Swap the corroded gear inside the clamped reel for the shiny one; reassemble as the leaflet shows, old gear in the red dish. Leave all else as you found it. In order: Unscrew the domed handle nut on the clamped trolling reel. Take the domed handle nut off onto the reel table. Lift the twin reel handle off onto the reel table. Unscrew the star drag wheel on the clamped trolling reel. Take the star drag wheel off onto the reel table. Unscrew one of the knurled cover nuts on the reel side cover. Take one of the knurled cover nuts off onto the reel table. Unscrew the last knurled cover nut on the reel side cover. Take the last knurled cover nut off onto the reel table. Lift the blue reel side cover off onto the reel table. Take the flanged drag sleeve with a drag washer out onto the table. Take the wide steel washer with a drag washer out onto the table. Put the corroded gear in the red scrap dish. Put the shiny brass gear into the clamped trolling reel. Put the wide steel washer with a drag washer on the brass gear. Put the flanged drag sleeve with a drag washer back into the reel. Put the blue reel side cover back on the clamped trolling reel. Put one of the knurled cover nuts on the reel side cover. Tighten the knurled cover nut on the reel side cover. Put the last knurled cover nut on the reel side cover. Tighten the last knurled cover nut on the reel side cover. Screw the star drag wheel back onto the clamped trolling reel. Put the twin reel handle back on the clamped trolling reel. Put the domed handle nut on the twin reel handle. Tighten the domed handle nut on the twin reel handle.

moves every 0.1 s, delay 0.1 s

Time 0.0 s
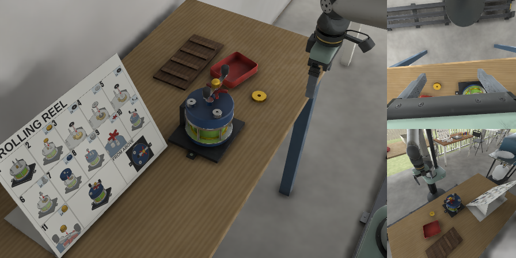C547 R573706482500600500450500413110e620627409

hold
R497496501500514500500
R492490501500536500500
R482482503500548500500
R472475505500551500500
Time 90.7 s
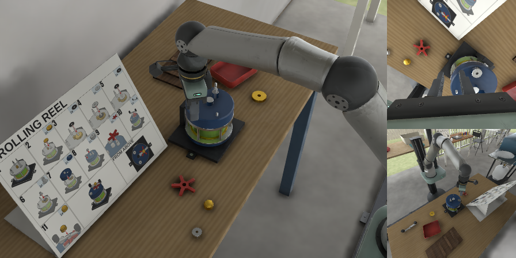C547 R494724475500600500489500599032e565650419

R498501532501552500500
R499503519501549500500
R500510508501530500500
R500516503501510500500
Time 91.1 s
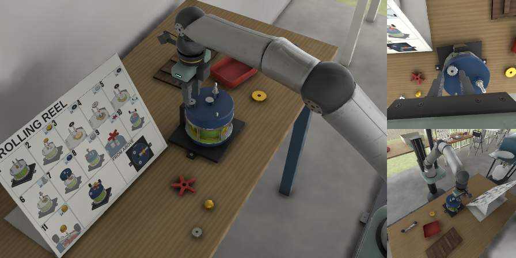C547 R494725488500600500559500581032e558658425

R500515500500502500500
R500510500
R500505500
R500501500500499500468
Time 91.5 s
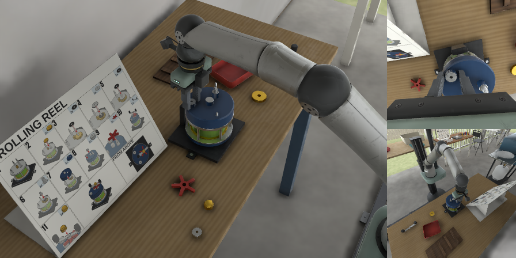C547 R494731488500600500562500578032e556660425

hold
R500500500
hold
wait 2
R500500500500476500500
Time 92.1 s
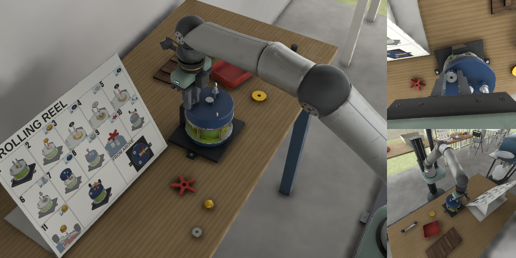C547 R493731488500600500562500579023e556660425

R500500500500451500500
R500500500500443500500
R500500500500442501500
R500500500500442501500
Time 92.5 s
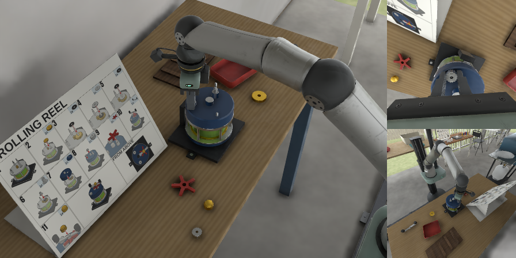C547 R493731488500600500496500600023e559658427

R500500500500442500500
R500500500500442500500
R500500501500442500500
R500500501500442500500
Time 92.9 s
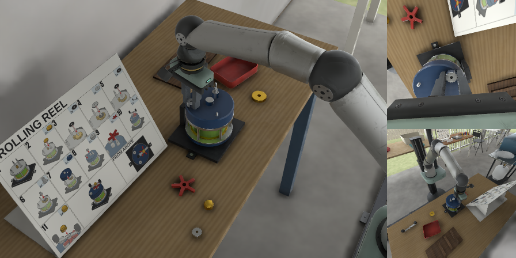C547 R493731488500600500420500559023e562657431

R500500501499443500500
R500500500499443500500
R500500501500442500500
R500500501500442500500
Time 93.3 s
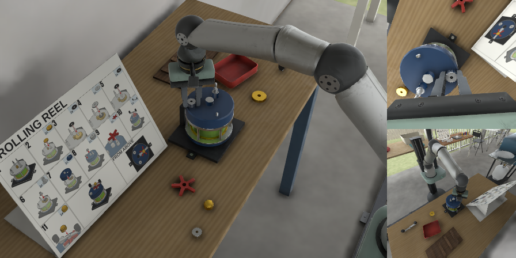C547 R493731488500600500403500475023e565656436

R500500501500442500500
R500500501500442500500
R500500500500443500500
R500500500500443500500
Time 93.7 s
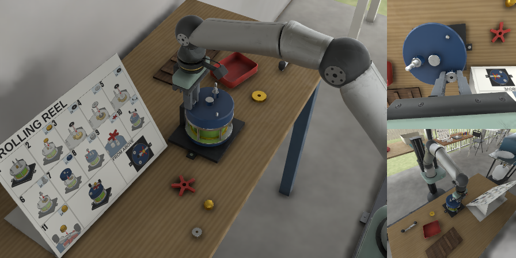C547 R494731488500600500459500409023e568656440

R500500500500442500500
R500500500500442500500
R500500500500442500500
R500500500499442500500
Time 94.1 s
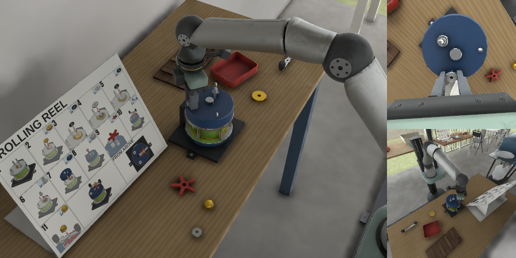C547 R494731488500600500546500411023e571656445

R500500500499442500500
R500500500500442500500
R500500500500443500500
R500500500500443500500
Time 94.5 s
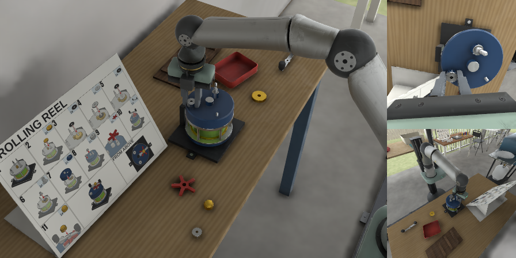C547 R493731488500600500598500480023e574657449

R500500500500442500500
R500500500499442500500
R500500500499444500500
R500500500500456500500
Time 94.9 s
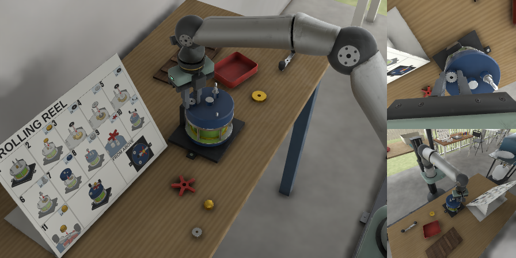C547 R493731488500600500577500563023e576659454

R500500500500470500500
R500500500500484500500
hold
hold
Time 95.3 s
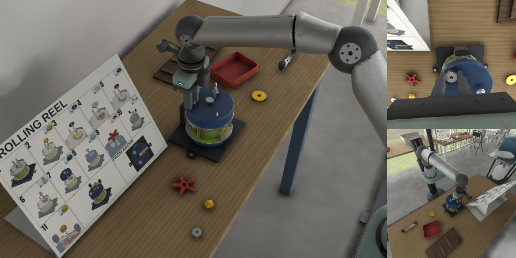C547 R493731488500600500547500588023e577660457

R500500500500500500510
R500500500500500500509
hold
hold
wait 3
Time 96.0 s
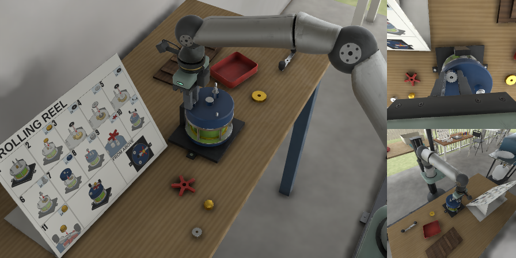C547 R493731488500600500547500588032e577660457

hold
R500500500500504500500
R500500500500525500500e500499498
R500500500500547500500
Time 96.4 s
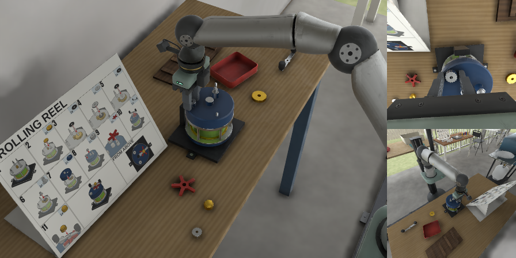C547 R493731488500600500554500584032e577660457

R500500500500556500500
R500499500500558500500
R500500500500558500500
R500500500500558500500
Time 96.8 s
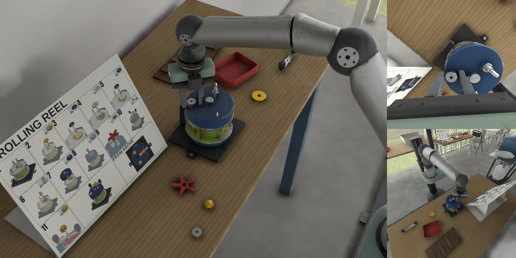C547 R494731488500600500599500514032e576659453

R500500500500558500500
R500500500500557500500
R500500500500557499500
R500500500500558499500
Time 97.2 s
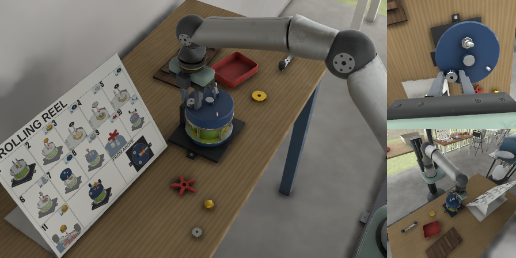C547 R494731488500600500573500432032e573657448

R500500500501558500500
R500500500501558500500
R500500500500557500500
R500500500500557500500
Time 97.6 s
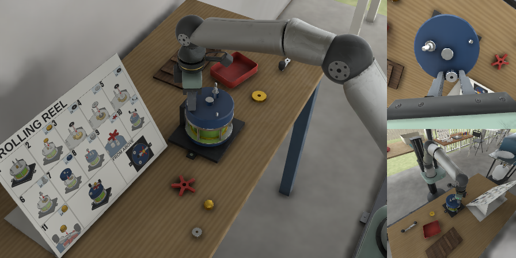C547 R493731488500600500492500400032e570656443

R500500500500558500500
R500500500500558500500
R500500500500558500500
R500500500500558500500
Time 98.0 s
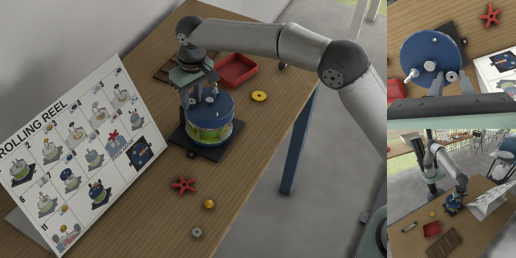C547 R493731488500600500418500443032e567656439

R500501500500557500500
R500501500500557500500
R500500499500558500500
R500500500500558500500
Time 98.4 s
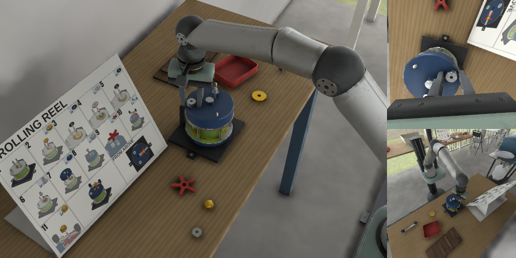C547 R493731488500600500404500528032e564656434

R500500500500558500500
R500499500500557500500
R500499500500557500500
R500500500501558500500
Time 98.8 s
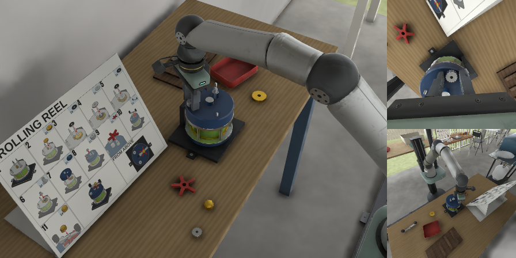C547 R493731488500600500462500593032e561657430

R500501500501558500500
R500500500500555500500
R500500501500544500500
R500500500500531500500
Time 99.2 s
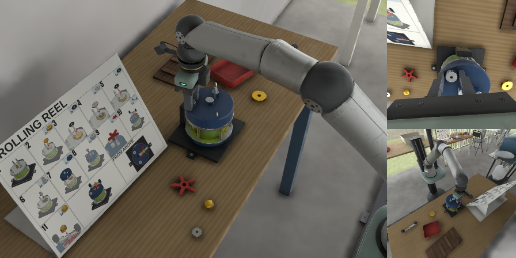C547 R493731488500600500545500590032e558659426

R500500500500516500500
hold
hold
hold
R500500500500500500468
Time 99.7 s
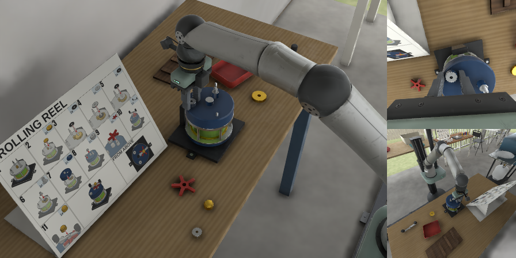C547 R493731488500600500562500578032e557660425

hold
hold
hold
R500500500500486500500
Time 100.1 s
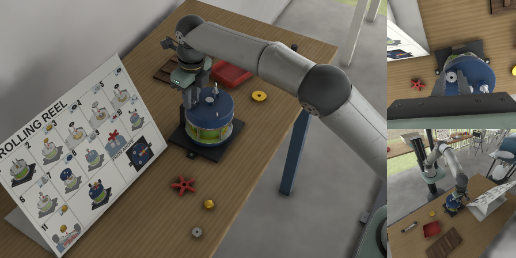C547 R493731488500600500562500578023e557660425

R500500500500463500500
R500500500500447500500
R500500500500443500500
R500500500500443500500
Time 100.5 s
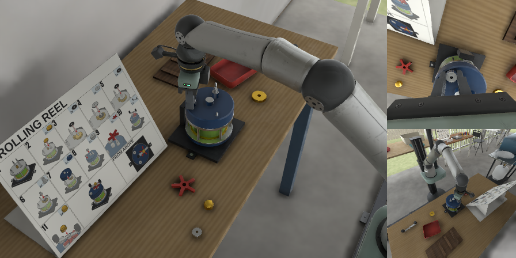C547 R493731488500600500507500600023e558658427

R500500500500442500500
R500500500500442500500
R500500501500442500500
R500500501500442500500
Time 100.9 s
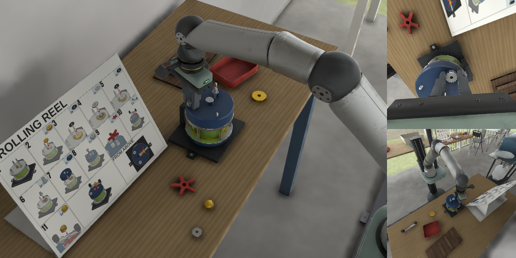C547 R493731488500600500427500568023e562657431

R500500501499442500500
R500500501499443500500
R500500501500443500500
R500500501500442500500
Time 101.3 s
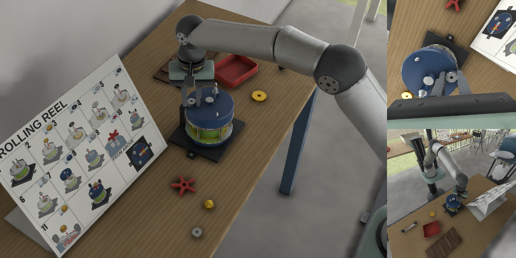C547 R493731488500600500401500486023e565656435

R500500501500442500500
R500500501500442500500
R500500501500442500500
R499500501500443500500
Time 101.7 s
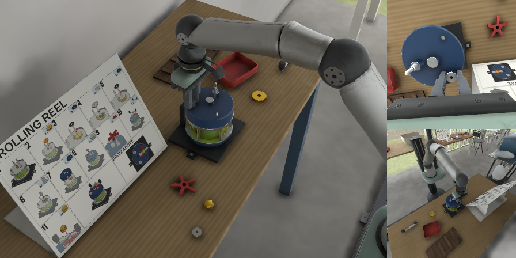C547 R494731488500600500450500414023e568656440

R499500501500443500500
R499500500500442500500
R499500500500442501500
R499500500499442501500
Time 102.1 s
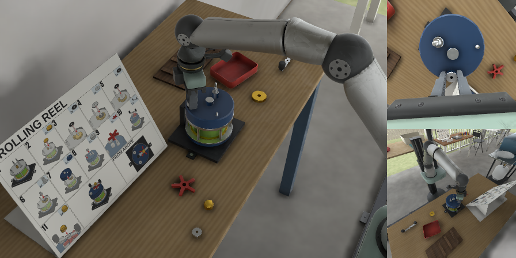C547 R494731488500600500535500406023e571656444

R500500500499442500500
R500500500500442500500
R500500500500442500500
R500500500500443500500
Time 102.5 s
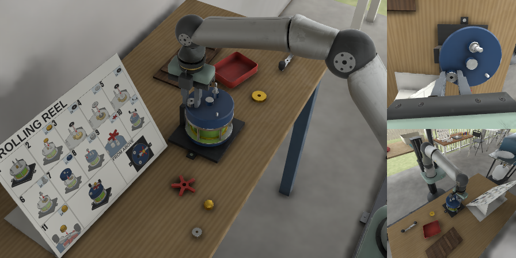C547 R494731488500600500595500469023e574657449

R500500500500443500500
R500500500499442500500
R500500500499442500500
R500500500500449500500
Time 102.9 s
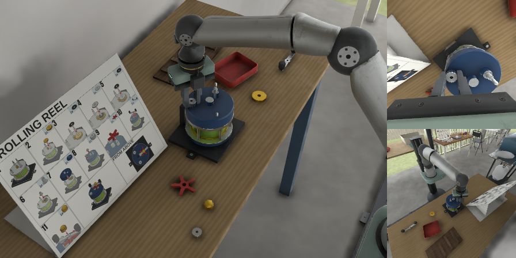C547 R493731488500600500584500555023e576659453

R500500500500462500500e505505510
R500500500500477500500
hold
hold
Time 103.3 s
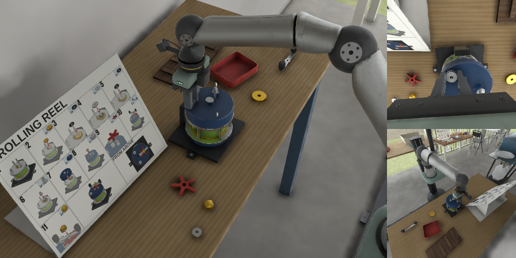C547 R493731488500600500548500588023e578661457

R500500500500500500500
hold
R500500500500500500510
hold
hold
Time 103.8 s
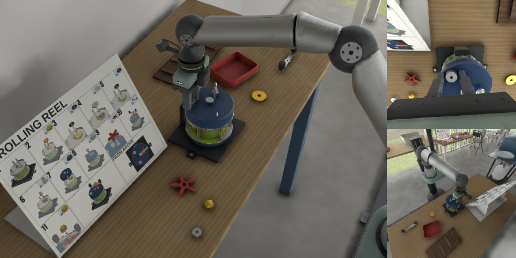C547 R493731488500600500548500588033e578661457

hold
R500500500500513500500
R500500500500537500500
R500500500500553500500
R500500500500557500500
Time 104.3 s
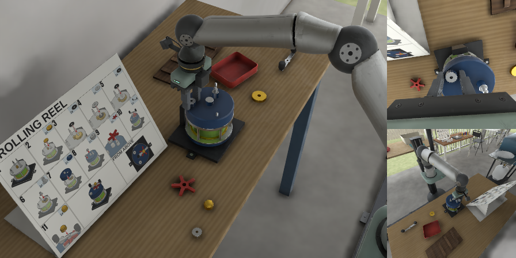C547 R493731488500600500569500572033e577660456

R500500500500558500500
R500500500500558500500
R500500500500557500500
R500500500500558500500
